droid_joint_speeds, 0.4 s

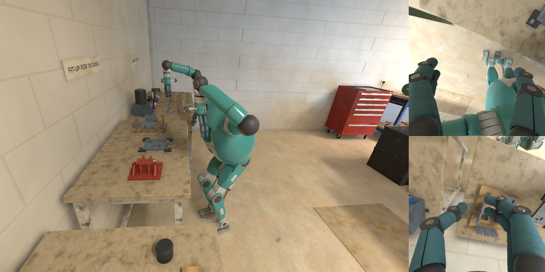R joints 69 138 -21 108 136 -103 -73, 306 -420 235, 0 0 -100, 0 100 0, 28, tips 0 -25 146, 12 20 147, -12 20 147. L joints 130 96 -57 119 -50 114 -25, 337 281 223, 0 -1 -100, 0 -100 1, 126, tips 0 75 145, 12 -74 147, -12 -74 147. Torso joints 390. Base. Camera 727 1114 619, -41 -80 -43, -90 43 5

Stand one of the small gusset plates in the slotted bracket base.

[-0.01, -0.01, -0.01, 0.01, -0.01, 0.01, 0.01, 1.00, 0.000, 0.067, -0.019, 0.000, -0.045, -0.014, 0.000, -0.045, -0.014, 0.07, 0.17, -0.16, -0.03, -0.04, 0.01, -0.22, 0.00, 0.000, 0.000, 0.000, 0.000, 0.000, 0.000, 0.000, 0.000, 0.000, 0.004, 0.000, 0.000, 0.000]
